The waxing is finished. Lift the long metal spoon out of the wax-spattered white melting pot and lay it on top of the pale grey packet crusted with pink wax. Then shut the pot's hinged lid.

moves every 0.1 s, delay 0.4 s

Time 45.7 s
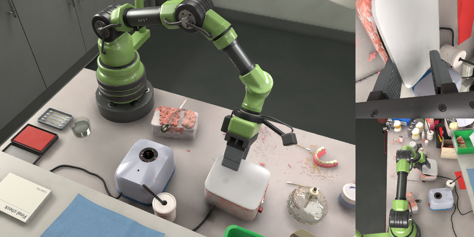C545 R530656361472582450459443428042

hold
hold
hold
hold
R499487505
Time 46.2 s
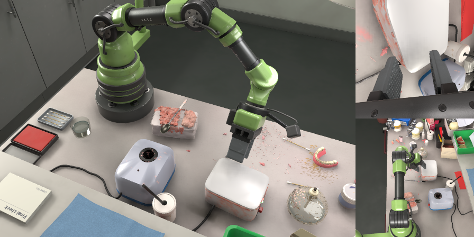C545 R533656367471581448460441430042

R497472510501500499500
R491455517507500496500
R486446521514500493500
R483448520518500491500
R485457517517500491500
R490474511512500494500
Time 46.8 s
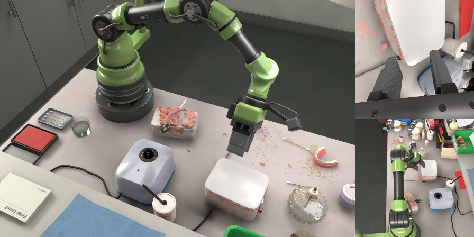C545 R532651369472581449460442429042

R495487506
hold
hold
hold
hold
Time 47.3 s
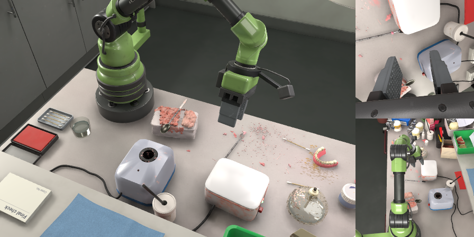C545 R527634376481592466455462420042

hold
hold
hold
hold
hold
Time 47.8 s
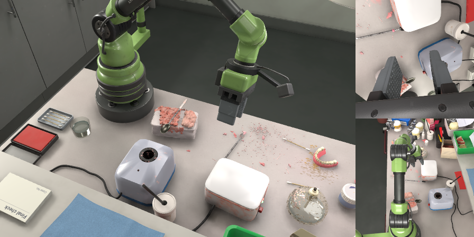C545 R527633376481593468455463419042

hold
hold
hold
hold
hold
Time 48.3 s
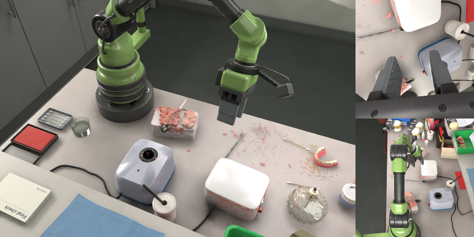C545 R527633376481593467455463419042

done
